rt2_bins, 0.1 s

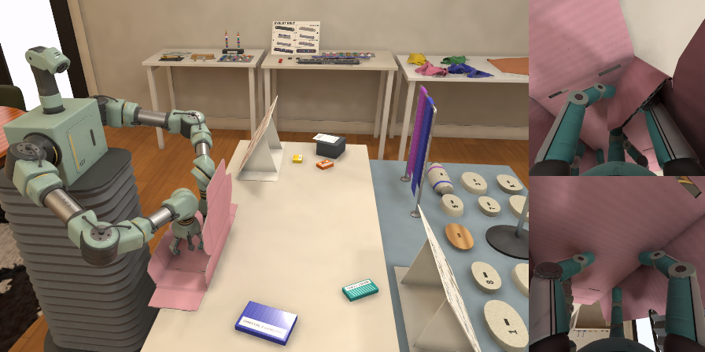R 444 -80 26, -16 33 -93, -98 3 18, 72, tips 0 -44 147, 38 21 146, -38 22 147. L 522 17 19, 9 -1 -100, 99 10 9, 0, tips 0 3 146, 11 -4 145, -6 -5 146. Base. Camera 896 -1204 942, -13 86 -48, 99 14 -2

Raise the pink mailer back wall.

0 128 128 128 128 128 128 97 128 128 128 128 128 128 128 128 128 128 128 128 128 128 128 255 128 128 128 128 128 128 128 128 128 128 128 128
